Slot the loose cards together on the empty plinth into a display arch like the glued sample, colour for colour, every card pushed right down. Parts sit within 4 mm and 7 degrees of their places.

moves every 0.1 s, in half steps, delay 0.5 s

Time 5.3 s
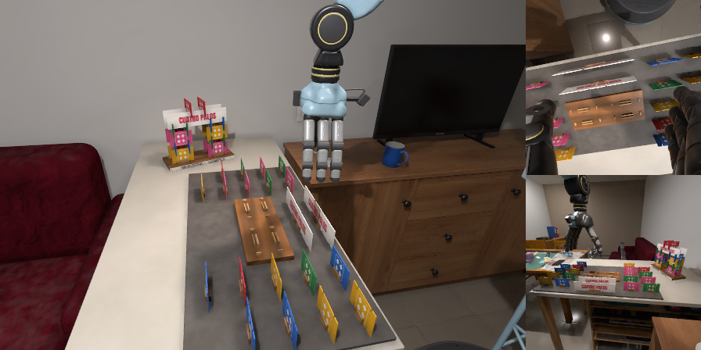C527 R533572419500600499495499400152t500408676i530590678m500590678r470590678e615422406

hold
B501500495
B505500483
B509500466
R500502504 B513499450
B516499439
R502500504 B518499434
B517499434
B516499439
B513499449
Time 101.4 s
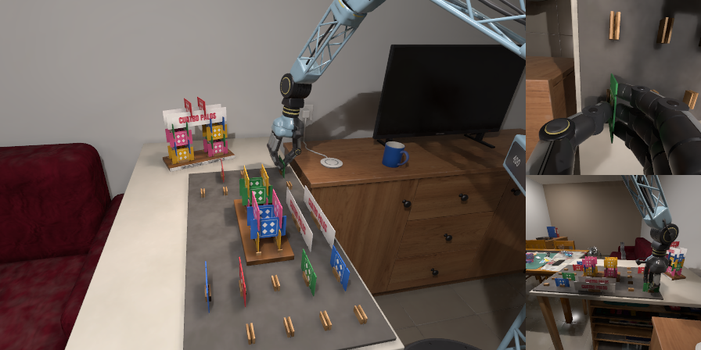C527 R521620511488599497403487481000t500487677i530510679m500509678r470509679e577467449

R488392427498466499500
R485410402498456499500
R482428386498450499500
R480446375499446497500
R478460370499444497500
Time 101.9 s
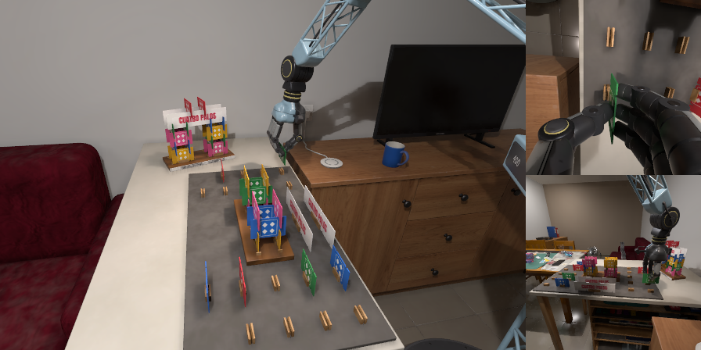C527 R520603508487599497404487476000t500488675i530510678m500509677r470508678e581458444

R479470365498444499500
R479478365498444499500
R480484364498444499500e502474450
R478492363498446499500
R478494363498446499500
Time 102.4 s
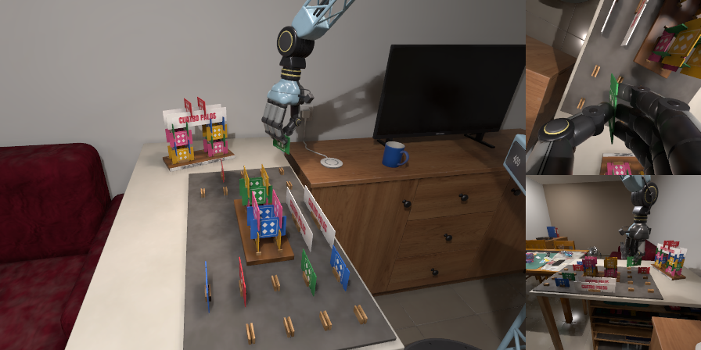C527 R516583478491599492424488436000t500488675i530510678m500509677r470508678e589437427

R479498365500446500500
R479498365500444500500
R480500364498444499500
R479502368498448499500
R480506378498456499500
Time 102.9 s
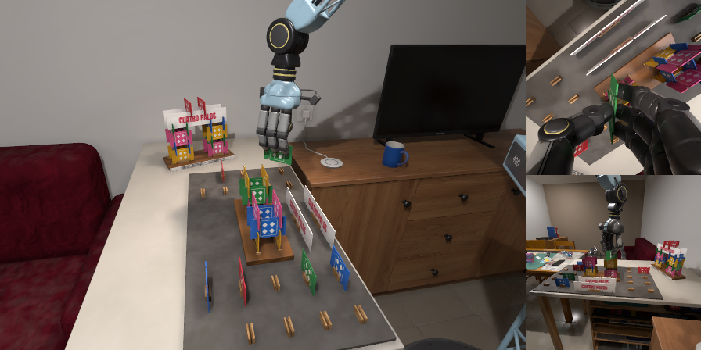C527 R511579443496599488462487408000t500488675i530510678m500509677r470508678e590430415

R484510399498464499500i500494498r500493497e479502466
R490514428498476499500
R494512459499486502500
R498506485
hold
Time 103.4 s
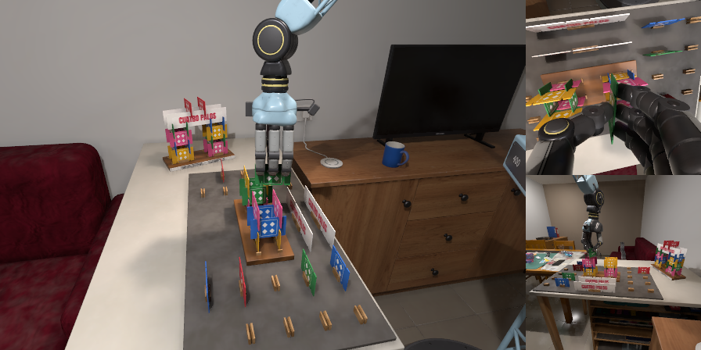C527 R506579413501599488504488401000t500488675i530510678m500509677r470508678e588429407

hold
R500500500
R500500500
R499506502499498497500
R498512503499496497500
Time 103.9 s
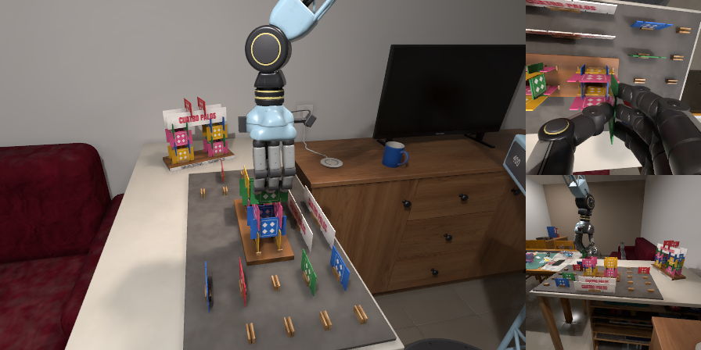C527 R504581400502599488519487403000t500488675i530510678m500509677r470508678e584430402

R498516503
R500518500
R501520498
R500524500
R500522500
R502520501
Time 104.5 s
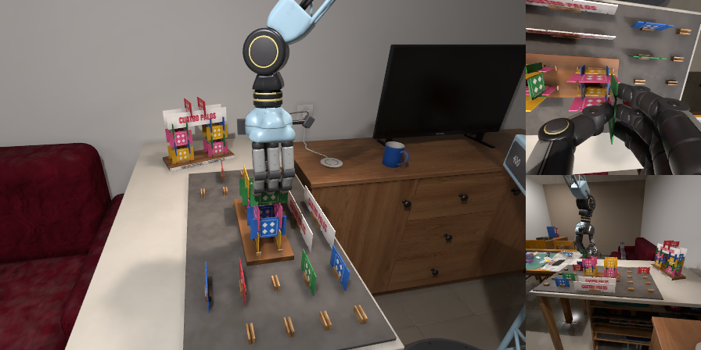C527 R504583400504599487521487403000t500488675i530510678m500509677r470508678e582431402

hold
R500506500
hold
hold
hold
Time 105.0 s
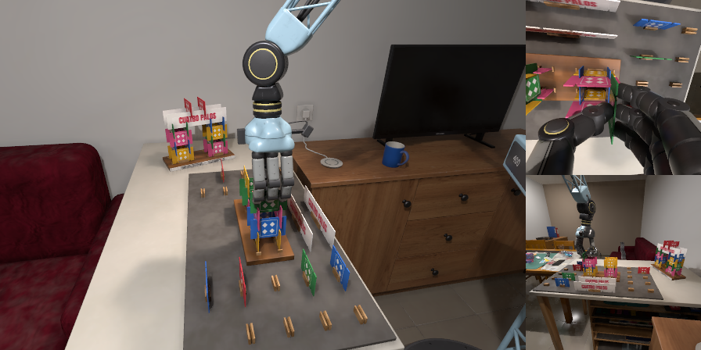C527 R504589400504599487521487403000t500488675i530510678m500509677r470508678e579434403

Rt500508497m500497500r500494498
Rt500504499i500498499m500499500r500498499
Rt500499500i500501500m500500499r500501500
Rm500501499
Rt500499500i500501500
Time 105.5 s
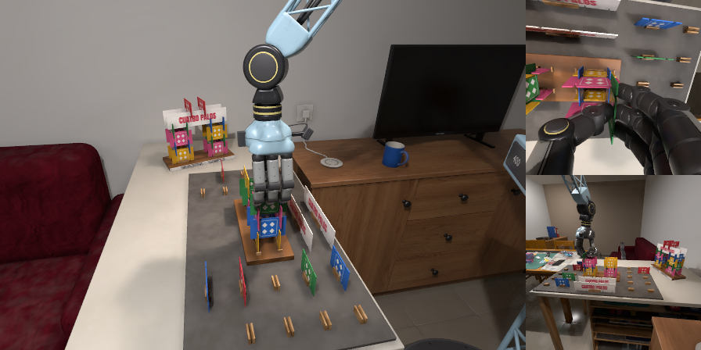C527 R504589400504599487521487403000t500488676i530510678m500510678r470508678e579434404

Rt500499500i500501500m500501500r500501500
Rt500498500i500502500m500503501r500502500
Rt500493500i500506500m500506501r500507500
Rt500493500i500506500m500507501r500508500
Ri500505500
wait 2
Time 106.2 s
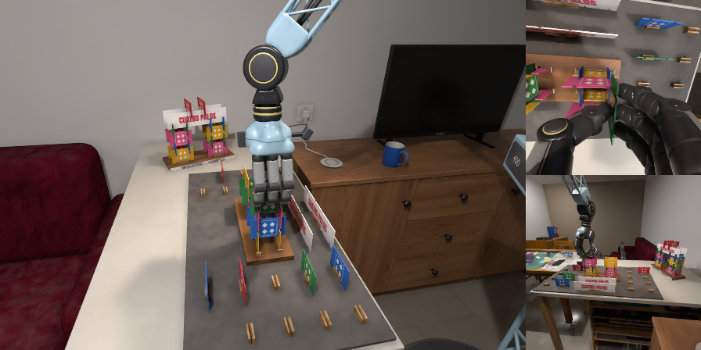C527 R504590400504599487521487403002t500486676i530512678m500511677r470510678e579434404

R500498500r500501500
R500476500
R500448500
R505430496500506500500
R512430491500516500500
R524460475500538500500
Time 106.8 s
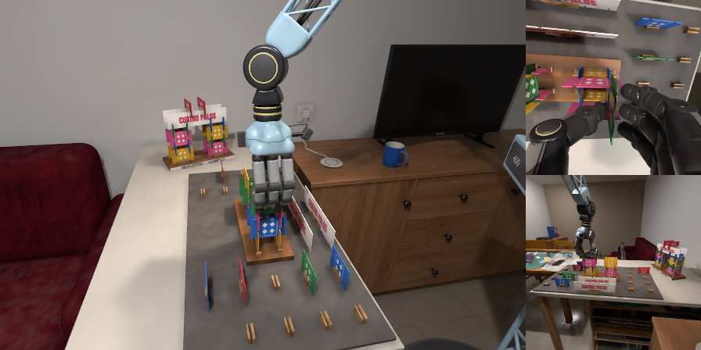C527 R504590400504599487521487403016t500479676i530518678m500518678r470518678e579434404

R541496459500560500500
R553532448498574499500
R556554443500580500500
R555568444500580500500
R552576445500580500500e478506440
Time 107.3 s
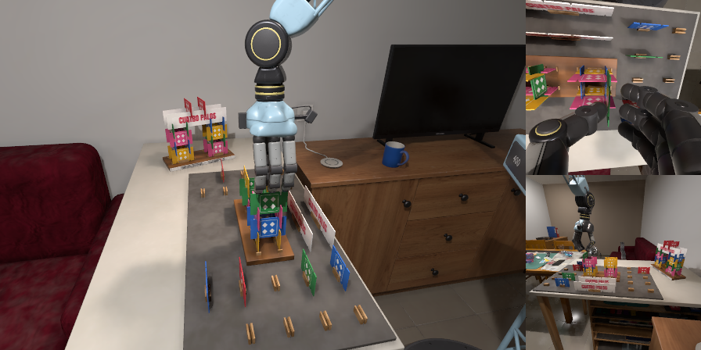C527 R505576399502599487513487402016t500479676i530518678m500518678r470518678e588426399

R546580451500582500500e465516439
R540586457501582498500
R530582469501580498500
R521574480502576501500
R512558488502562501500
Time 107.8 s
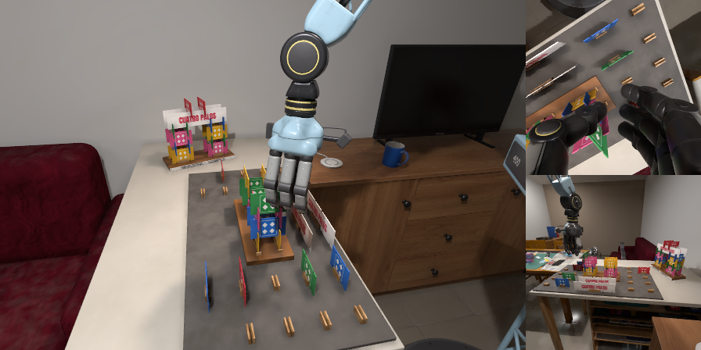C527 R518587386494599488450487414016t500479676i530518678m500518678r470519678e588424387

R508542495500544500500
R501522498500522500500
R500508500500508500500
hold
hold
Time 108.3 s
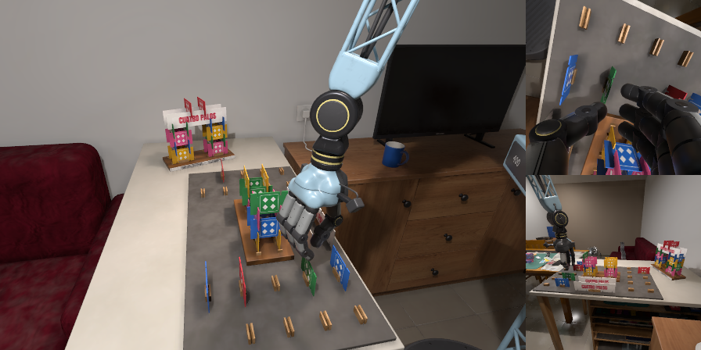C527 R526606378489599494409488461016t500479676i530518678m500518678r470519678e579430376

hold
R502518501t500503500i500496500m500497500r500497500
R502536501502498501500t500505500i500494500m500495500r500495500
R501542503m500495500
R498532499t500505500i500494500m500494500r500495500
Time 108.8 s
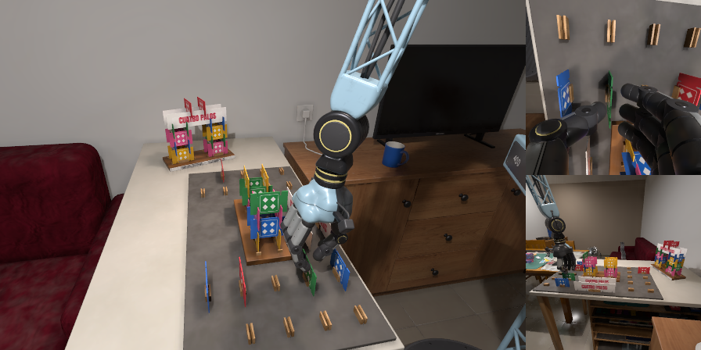C527 R527612377489599497402488481016t500479676i530518678m500518678r470519678e574434373

R500518500t500505500i500494500m500494500r500495500
R500508500t500505500i500494500m500494500r500495500
Rt500505500m500495500r500495500
R503496499t500502499i500498499m500499499r500499499
R502472501t500506497i500496498m500497498r500498499
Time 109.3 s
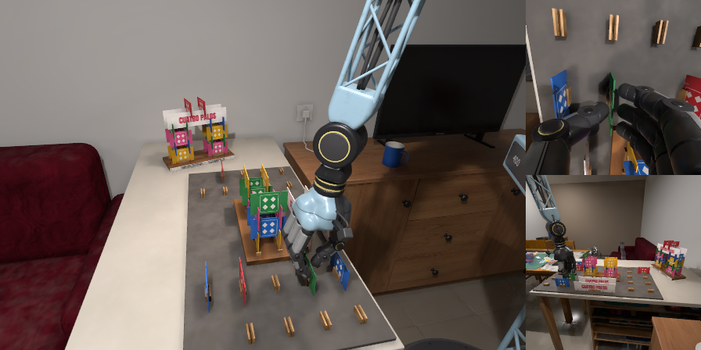C527 R527618377489599497403488480007t500483676i530513678m500514678r470514678e569439375

R500440500500498500500t500510495i500494497m500495497r500496498
R498400503499486502500t500511495i500494497r500496498
R496376507500470500500t500511495i500493497m500493497r500494497e595422483
R490368517500448500500r500494498e602426498
R484368523501432498500m500494498
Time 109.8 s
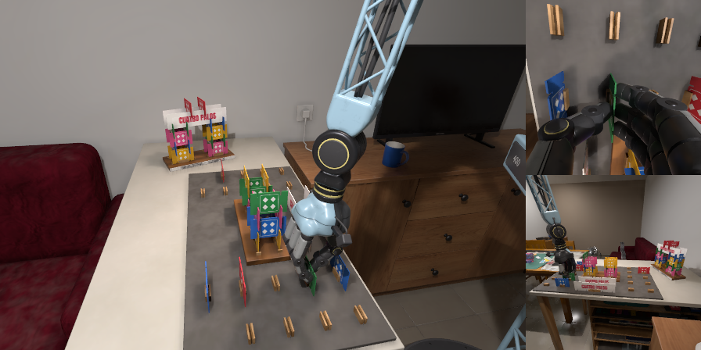C527 R527619377488599497403488480000t500487676i530509679m500509679r470510678e570438375

R473374540501424498500
R463384557499424497500
R449408577498422499500
R435432592498422499500
R427466605501422498500
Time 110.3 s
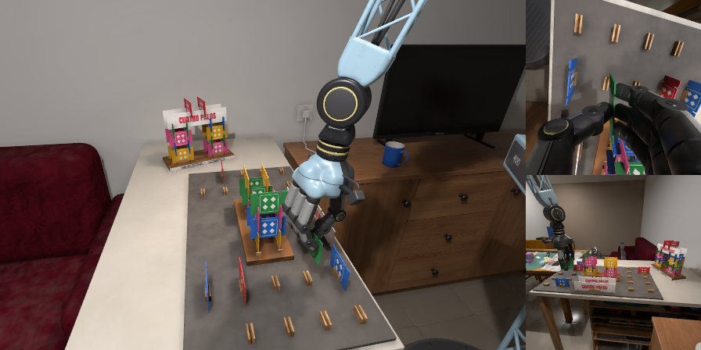C527 R526592379488599494411487456000t500488675i530508678m500508678r470509678e592420374

R426498607501422498500
R438540591500424500500
R452566567500430500500
R475570537500446500500e443552545
R489554514500464500500
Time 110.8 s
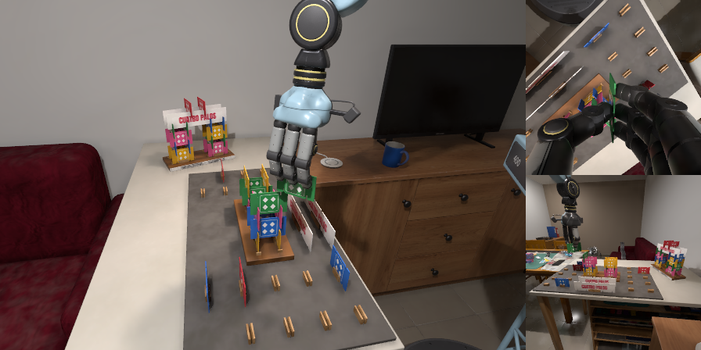C527 R516569393494599489452487413000t500488675i530508678m500508678r470509678e600417385

R499530502501482503500
R500510500
R500500500
hold
hold
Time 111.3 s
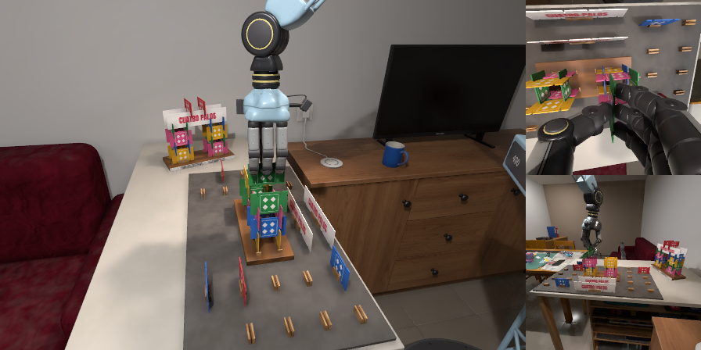C527 R502579413503599487514487402000t500488675i530508678m500508678r470509678e582432403

R500502500500504500500
R500506500499506502500
R500514500
R500518500500502500500
R500520500
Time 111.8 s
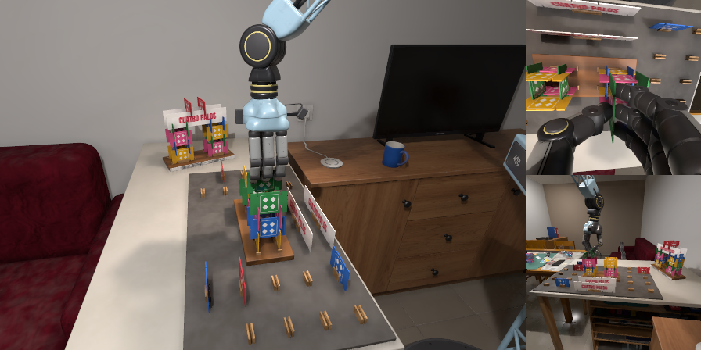C527 R502582413502599487519487403000t500488675i530508678m500508678r470509678e582432404

R500522500
R500524500
R500522500
R500512500
hold
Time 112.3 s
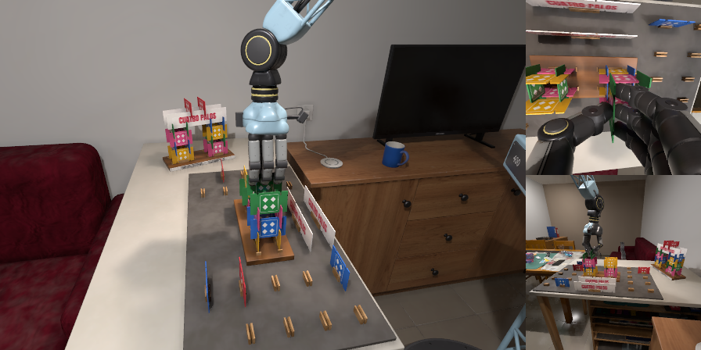C527 R502585413502599487516487402000t500488675i530508678m500508678r470509678e580434404

hold
hold
Rt500508497i500496499m500495498r500496498
Rt500503499i500499499m500498499r500498499
R500502500t500499500i500501500m500501500r500501500
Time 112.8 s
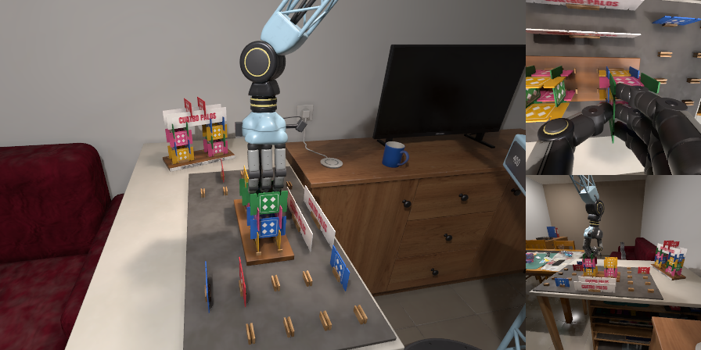C527 R502589413502599487516487402000t500488675i530508678m500508678r470509678e578436405

hold
Rt500499500i500501500m500501500r500501500
Rt500499500m500501500r500501500
Rt500497500i500503500m500503500r500503500
Rt500492500i500508500m500508500r500507500
Ri500508500r500507500
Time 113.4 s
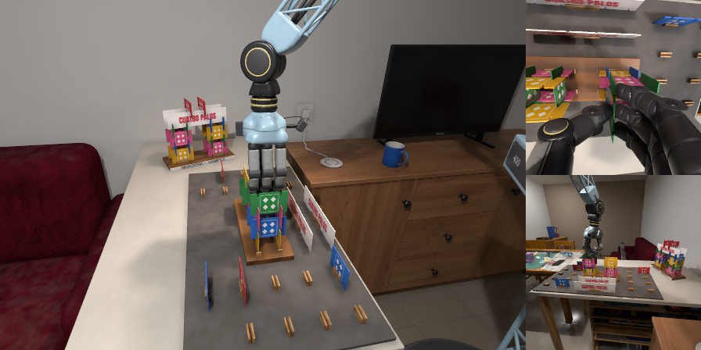C527 R502589413502599487516487402000t500487676i530509678m500510678r470510678e578436405

Rt500496500
Ri500503500
hold
R500494500
R500472500
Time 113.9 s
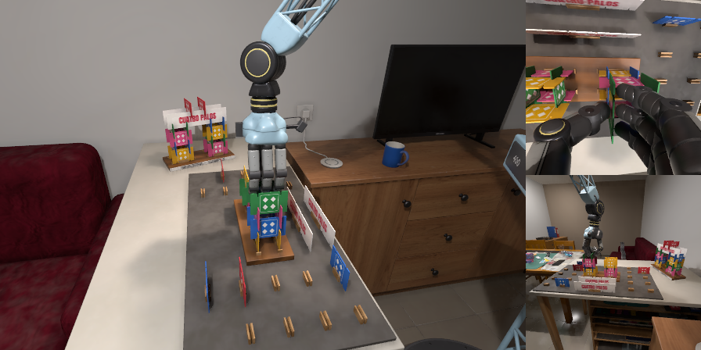C527 R502589413502599487516487402012t500481676i530515678m500516678r470516678e578436405

R503444499500502500500
R512428491500508500500
R530434478500518500500
R556468457500540500500
R578504440500560500500e546456444
R592534429498574499500
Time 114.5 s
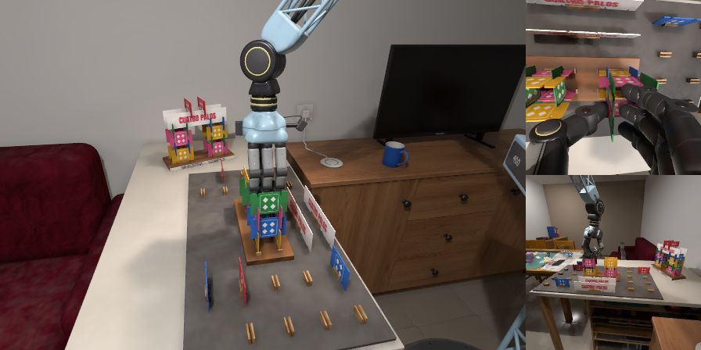C527 R502586413502599487516487402016t500479676i530518678m500518678r470518678e581433404

R592550429498578499500
R592560434499580497500
R589566435501578498500
R584574434500578500500
R578580440500578500500
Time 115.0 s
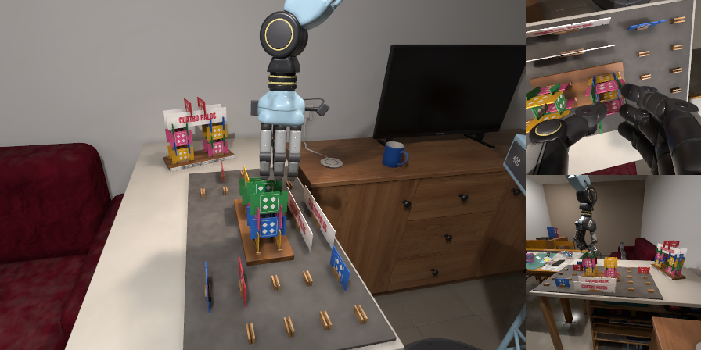C527 R514578404497599487484487402016t500479676i530518678m500518678r470518678e593422394

R563584454498578499500
R547584465498574499500
R530570478498558499500
R516550489500538500500
R504526498500518500500
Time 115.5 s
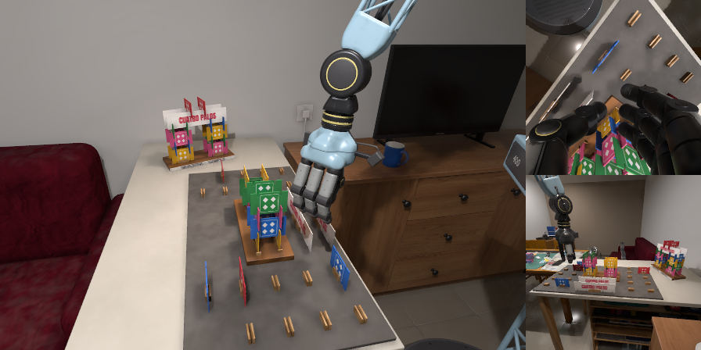C527 R536594387490599492425487436016t500479676i530518678m500518678r470518678e592421383

R501510498
hold
hold
hold
R500518500t500504500i500496500m500496500r500496500
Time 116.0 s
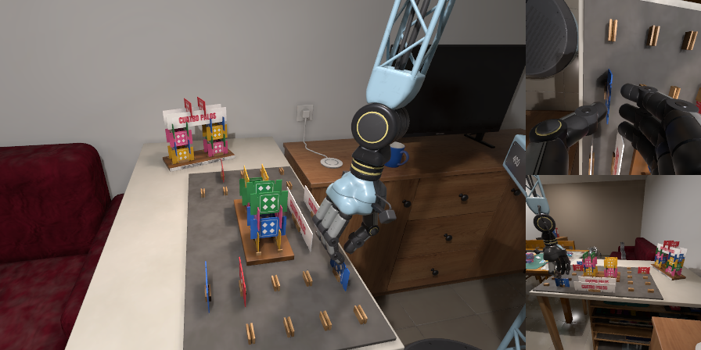C527 R545611381488599497403488481016t500479676i530518678m500518678r470518678e580430383

R502534501t500505500i500495500m500494500r500495500
R502540501t500505500i500495500r500495500
R500530500t500505500i500494500m500494500r500495500
R500518500t500505500i500494500m500494500r500495500
R500508500t500505500i500494500m500494500r500495500
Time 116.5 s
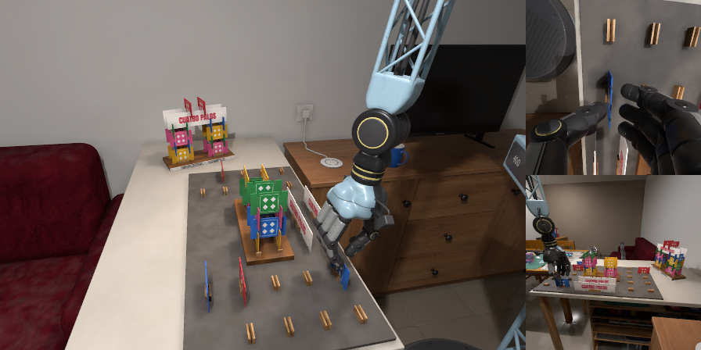C527 R545612381488599497403488481016t500479676i530518678m500518678r470518678e580430383

Rt500505500r500495500
R500496500t500502499i500499499m500498499r500499499
R500474500t500507497i500497498m500496498r500498498
R499444502500498500500t500511494i500495497m500494496r500496497
R498414503502492501500r500495498
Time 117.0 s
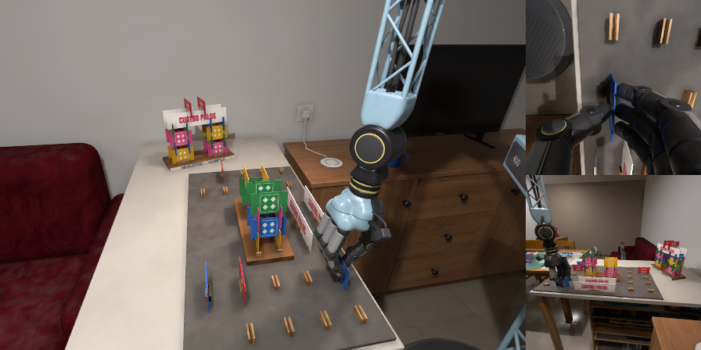C527 R545619381488599497403488481000t500486676i530510678m500510679r470511678e573436389

R495398504500486500500t500511495i500494498m500493497r500494498
R488388512500472500500e600428435
R482380522500458500500
R472382535500448500500
R460390551501442498500
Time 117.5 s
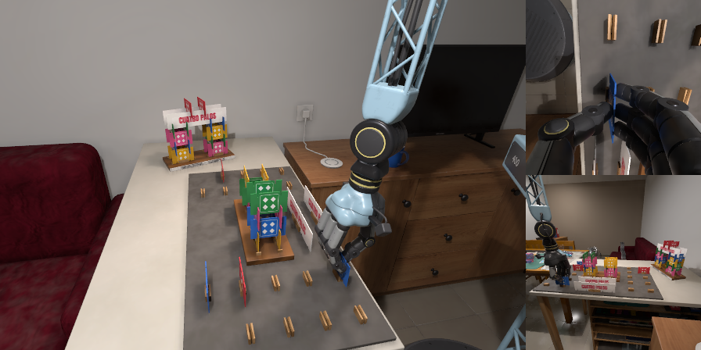C527 R545612381488599497403487480000t500488675i530509678m500509678r470509678e582428383

R443410566501440498500
R432428581501438498500
R423454592501438498500
R418474597501438498500e448528551
R415492601500440500500e434540556
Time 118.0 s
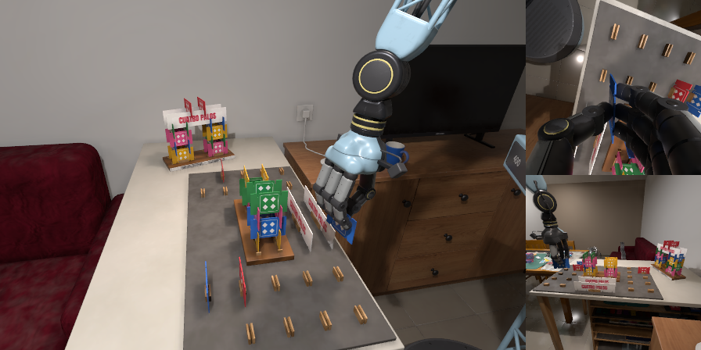C527 R541583386488599493414486450000t500488675i530508678m500509678r470509678e606413376

R414504600500440500500
R417514599500440500500
R418520597500440500500
R424530590502444501500
R433540579501448503500
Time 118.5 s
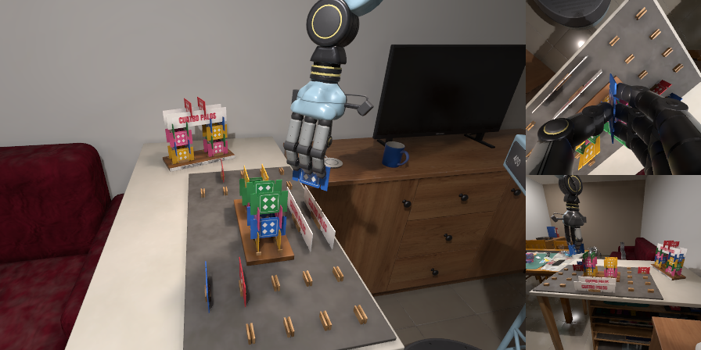C527 R523570407494599489452487413000t500488675i530508678m500509678r470509678e599417388

R455544555501460503500
R474542531501474503500
R489528510502486501500
hold
hold
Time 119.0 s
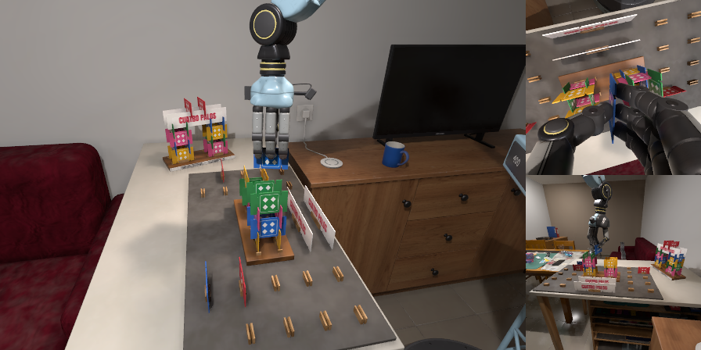C527 R502574431502599487501487401000t500488675i530508678m500509678r470509678e582433405

hold
R502502501
R501508503500502500500
R501514503
R500518500500502500500
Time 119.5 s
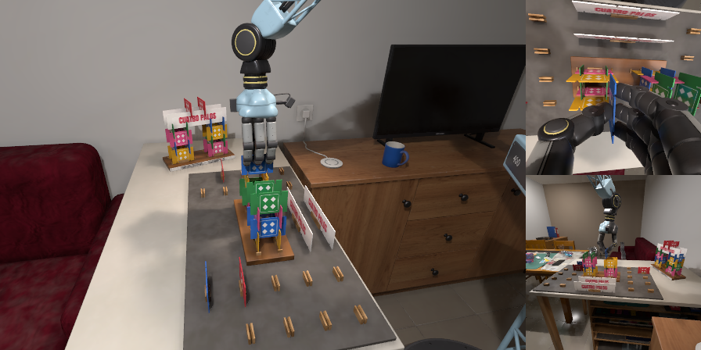C527 R497582437503599487519487403000t500488675i530508678m500509678r470509678e577438410

R500520500
R500524500
R500524500e488510497
R500520500
R500512500
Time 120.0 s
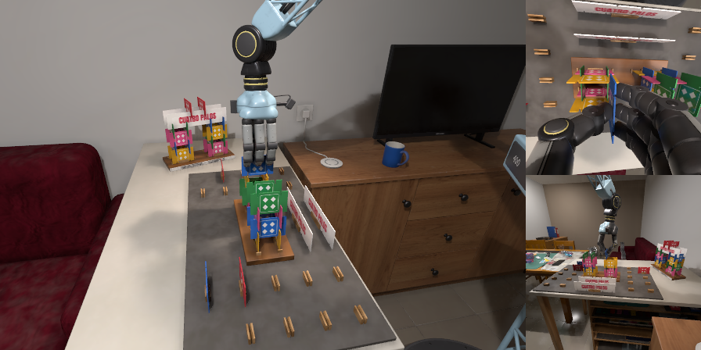C527 R497584437503599487518487402000t500488675i530508678m500509678r470509678e576440410

R500504500
hold
hold
Rt500508497i500495498m500494498r500496499
Rt500503499i500498499m500498499r500499499
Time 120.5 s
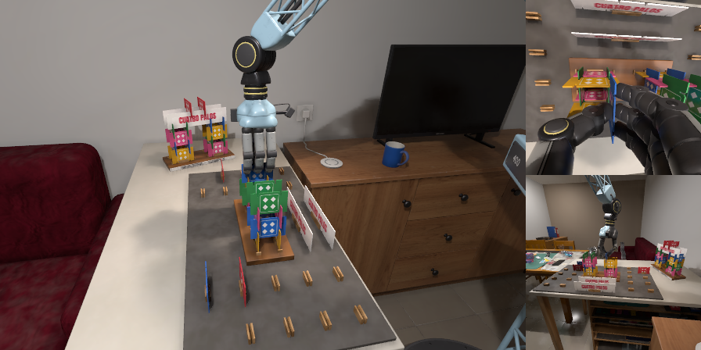C527 R497589437503599487517487402000t500488675i530508678m500509678r470509678e574442411

Rt500499500i500501500m500501500r500501500
hold
Rt500499500i500501500m500501500r500501500
Rt500499500i500501500m500501500r500501500
Rt500497500i500503500m500503500r500503500
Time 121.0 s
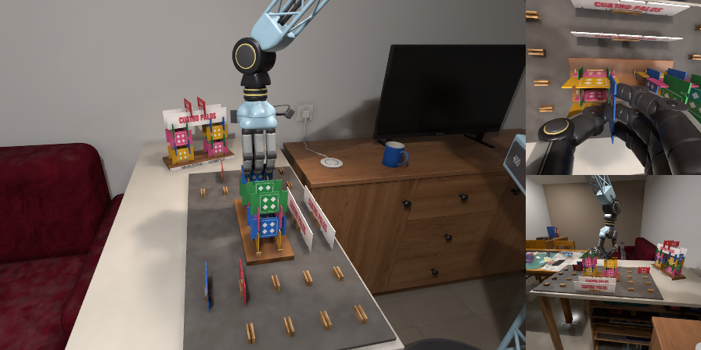C527 R497589437503599487517487402000t500488675i530508678m500509678r470509678e574442411

Rt500492500i500508500m500508500r500506500
Ri500508500r500507500
Rt500495500
hold
hold
R500496500
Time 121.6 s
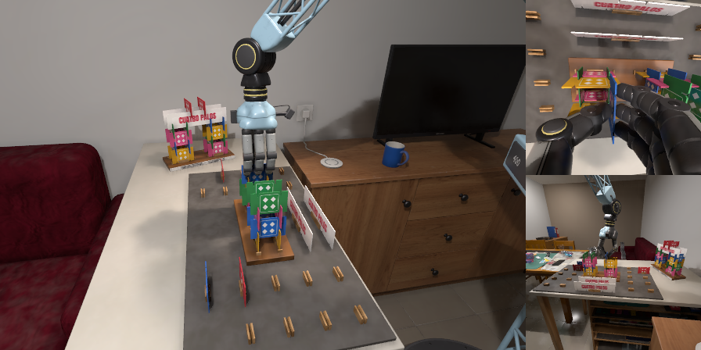C527 R497589437503599487517487402006t500484676i530513678m500513678r470513678e574442411

R500470500
R500442496
R493424477500506500500
R483430450500516500500
R467458415500534500500
R458490388500550500500
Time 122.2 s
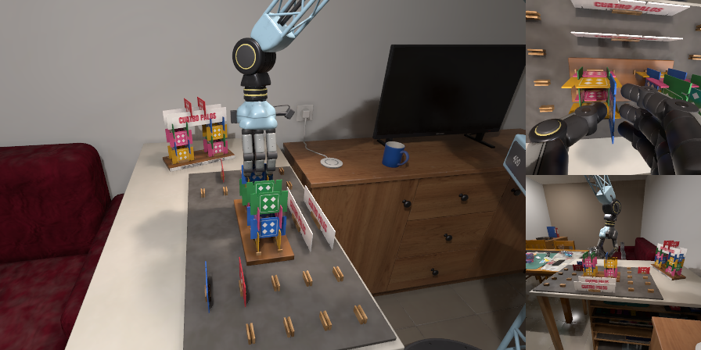C527 R497589437503599487517487402016t500479676i530519678m500518679r470518678e574442411

R454514376500562500500e474500419
R453526378500568500500e469506416
R455534377499570502500e467512415
R457540378499570502500e469516413
R458548381499570502500e466524409
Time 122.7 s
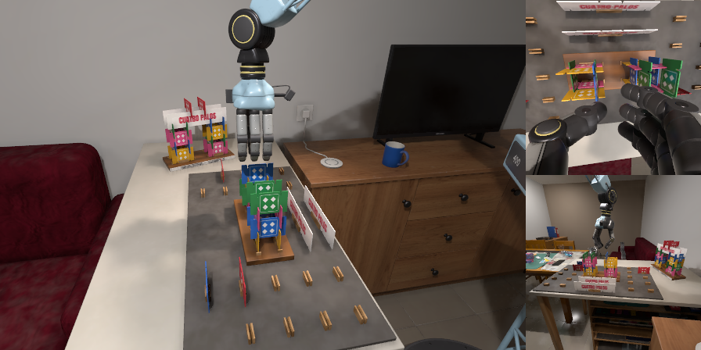C527 R493574425500599487501487401016t500479676i530519678m500518679r470518678e578434399

R458556384500570500500e462532404
R460568392500570500500e459544402
R464580401499568502500e457554401
R472590422501566503500e458560411
R479592445501560503500e460564424
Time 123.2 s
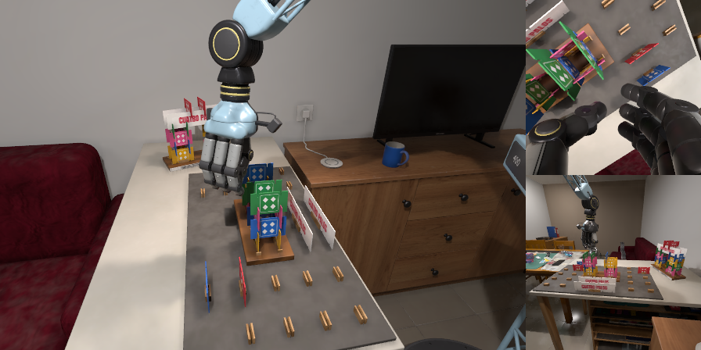C527 R481582394493599489445487418016t500479676i530519678m500518679r470518678e570438377

R488578469502546501500e468554448
R496558488500530500500e477540472
R498530499499516502500
hold
hold
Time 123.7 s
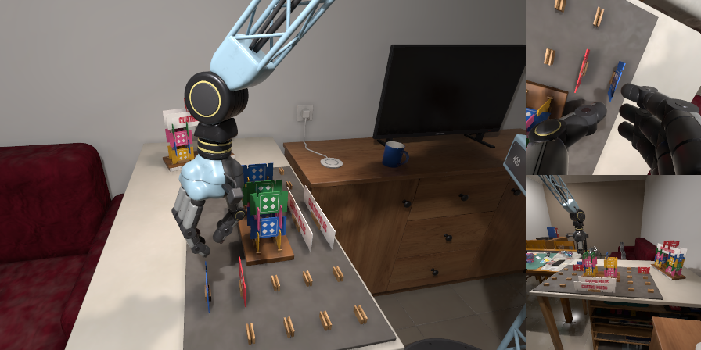C527 R473602369489599495408488463016t500479676i530519678m500518679r470519678e560451354

hold
hold
R502518501t500503500i500496500m500495500r500497500
R502536501502498501500t500505500i500494500m500494500r500495500
R502544501m500494500
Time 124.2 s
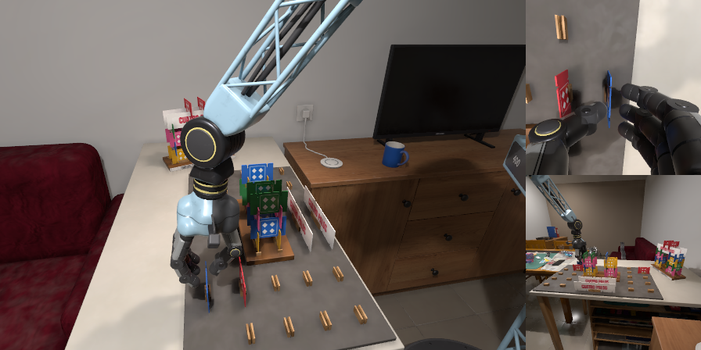C527 R472612367488599497402488482016t500479676i530519678m500518679r470519678e556457350

R501534498t500505500i500494499m500494499r500495500
R501518498500500500500t500505500i500494500m500494500r500495500
R502508501t500505500i500495500m500495500r500495500
Rt500505500i500496500r500495500
R502496501t500502499i500499499m500498499r500499500
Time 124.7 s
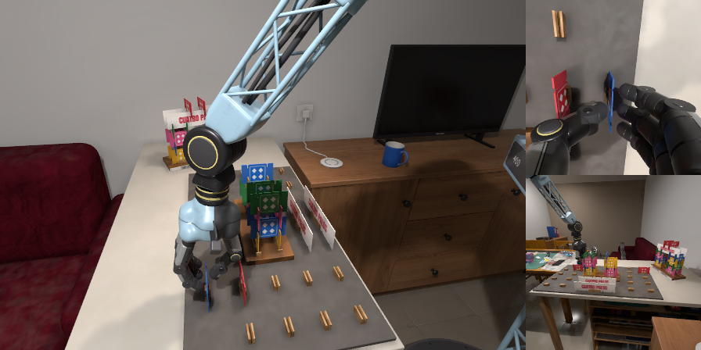C527 R472618367488599497403487481008t500483676i530514678m500513679r470515678e554460350

R500474500t500505497i500497498m500496497r500498498
R501444503t500510495i500495497m500493496r500496497
R502408508500494500500
R506386518500484500500i500495498r500496498e547432512
R510380537500472500500t500510496e551426531
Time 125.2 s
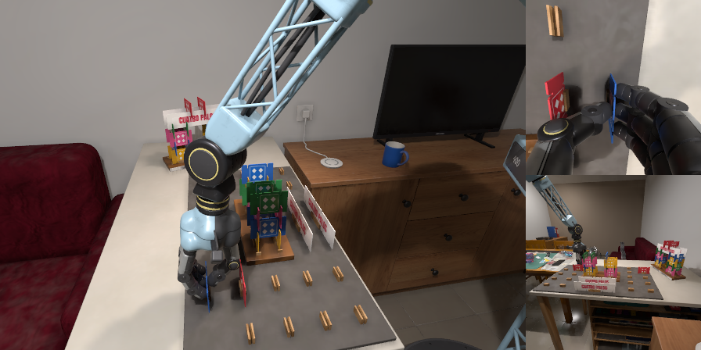C527 R472620367488599497403487481000t500487676i530509679m500509679r470509679e553461351

R514386553500462500500e549430551
R521398574499452497500e546438570
R524410587499448497500
R529424599499446497500
R531436608501446498500
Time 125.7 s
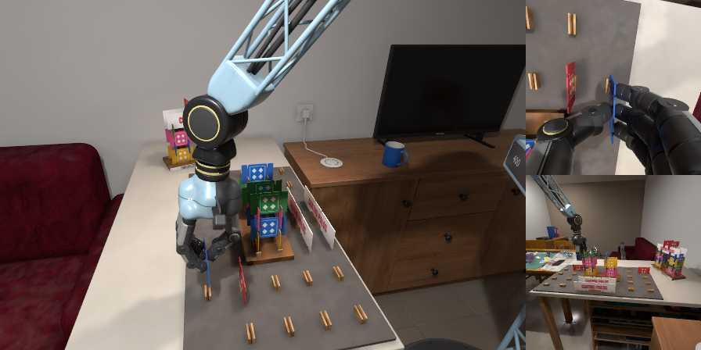C527 R473598370487599496405487471000t500488675i530508677m500508678r470509677e563447354

R531448615501444498500
R532458617500444500500
R532468620498446499500e518494579
R533472623498446499500
R534480621501446498500
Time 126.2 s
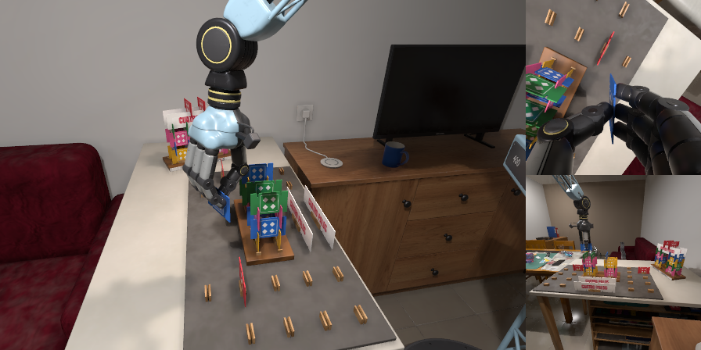C527 R479576392490599491427487433000t500488675i530508677m500508678r470509677e573434373

R534490621501446498500
R534506621501446498500
R532522617500446500500
R526546595500452500500e487536564
R520562571500458500500
